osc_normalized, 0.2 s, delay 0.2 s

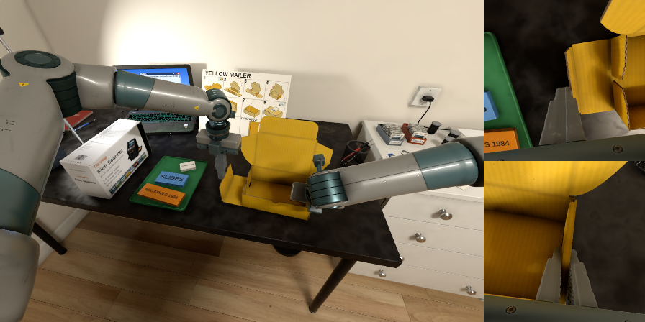R 606 -107 26, 58 -4 -81, -5 -100 2, 9. L 625 193 64, 0 0 -100, -6 -100 0, 0. Base. Head 12 40. Camera 136 18 560, 75 16 -64, 21 -98 0

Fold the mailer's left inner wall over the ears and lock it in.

[0.000, 0.000, 0.000, 0.000, 0.000, 0.000, 0.99, 0.000, -0.089, -0.086, 0.000, 0.000, 0.000, 0.99, 0.000, 0.000, 0.000, 0.000, 0.000]
